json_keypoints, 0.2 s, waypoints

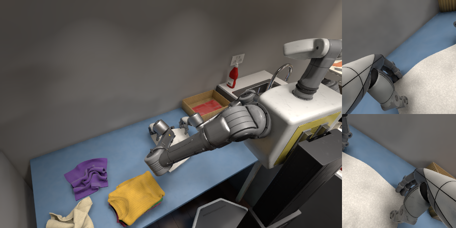R 611 130 19, 3 0 -100, 100 -5 3, 48, tips 13 19 134, 25 82 135, 7 83 135, -11 83 131. L 626 340 20, 3 -1 -100, -100 -1 -3, 47, tips 13 -19 134, 25 -82 135, 7 -83 135, -11 -83 131. Base. Camera -290 688 1081, 68 -33 -66, -40 -92 5
{"right": {"points": [607.4, 130.9, 139.0, 577.4, 132.2, 18.0, 644.9, 128.6, 20.1], "thumb": [13.3, 18.7, 134.1], "index": [25.0, 82.3, 135.2], "middle": [6.6, 82.8, 135.0], "ring": [-11.2, 83.3, 131.3]}, "left": {"points": [622.3, 340.3, 140.2, 593.0, 339.2, 19.1, 659.9, 340.0, 21.4], "thumb": [13.5, -19.5, 134.0], "index": [24.8, -82.2, 135.1], "middle": [6.7, -83.1, 135.0], "ring": [-11.1, -82.9, 131.3]}, "base": [0.0, 0.0, 0.000]}

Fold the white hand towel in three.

{"right": {"points": [607.2, 130.8, 138.2, 577.5, 132.2, 17.2, 645.0, 128.6, 19.4], "thumb": [13.3, 19.4, 134.1], "index": [25.0, 81.6, 135.2], "middle": [6.6, 82.0, 135.0], "ring": [-11.1, 82.6, 131.3]}, "left": {"points": [620.4, 339.0, 140.0, 591.3, 338.6, 18.8, 658.6, 339.6, 21.4], "thumb": [13.2, -18.8, 134.0], "index": [24.8, -81.3, 135.1], "ring": [-11.0, -82.2, 131.3]}}
